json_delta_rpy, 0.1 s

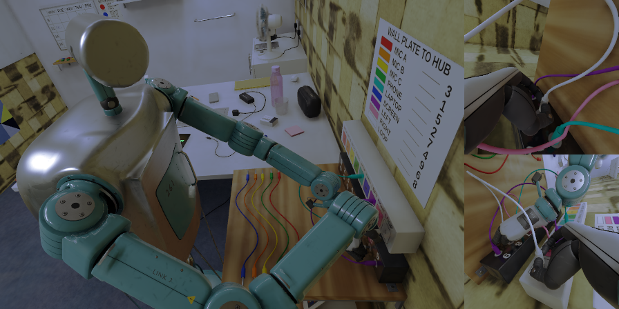R 629 -78 174, 59 -9 -81, -3 99 -13, 2, tips 19 34 107, 18 58 107, 6 45 63. L 628 -32 32, 58 7 -81, 5 99 12, 2, tips 20 -33 108, 18 -56 109, 6 -45 63. Base. Camera 395 -504 778, -16 78 -60, 99 8 -15

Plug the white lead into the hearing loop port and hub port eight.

{"right": {"position": {"x": 1.1, "y": -0.5, "z": 0.8}, "grip": 0.00}, "left": {"position": {"x": 1.3, "y": -0.3, "z": -0.3}, "grip": 0.00}}
